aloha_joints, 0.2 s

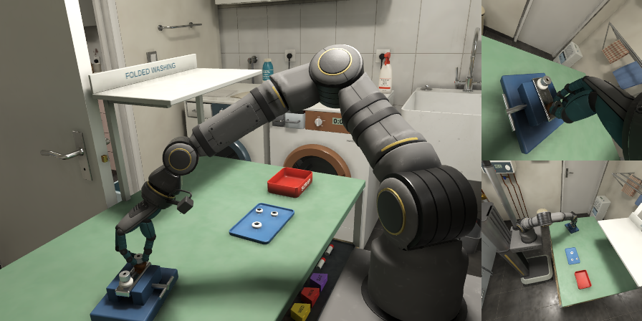R joints 47 51 65 103 -44 26 -14, 535 100 81, -1 0 -100, 71 70 -1, 8, tips 18 30 104, 21 51 105, 4 50 104. Torso joints 582. Base. Camera 35 534 512, 48 -80 -36, -87 -49 -6
[0.823, 0.897, 1.135, 1.799, -0.766, 0.460, -0.236, 0.10, 0.018, 0.030, 0.104, 0.021, 0.051, 0.105, 0.004, 0.050, 0.104, 0.582, 0.000, 0.000, 0.000]

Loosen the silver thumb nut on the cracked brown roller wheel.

[0.827, 0.919, 1.150, 1.787, -0.767, 0.480, -0.271, 0.00, 0.011, 0.053, 0.093, 0.018, 0.038, 0.100, 0.004, 0.041, 0.100, 0.582, 0.000, 0.000, 0.000]
